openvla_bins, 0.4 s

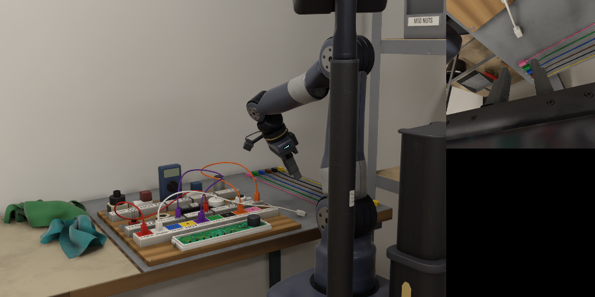R 205 70 1520, 44 83 34, -25 -25 93, 34. Base. Camera 547, -3 -98 -22

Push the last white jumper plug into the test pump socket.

144 178 147 124 117 106 78 128 128 128
